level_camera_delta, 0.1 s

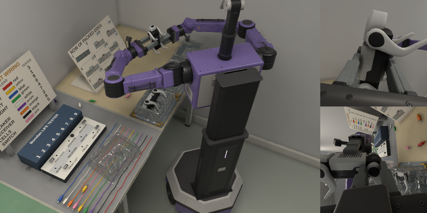R 21 1165 1582, -80 18 -57, 3 97 26, 27. L -25 1124 1540, 80 -18 57, 58 1 -81, 51. Base. Camera 1411, 1 74 68, 100 -2 0

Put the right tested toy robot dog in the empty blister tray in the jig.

R500500500500500500490 L501499500500501500517 B500500500
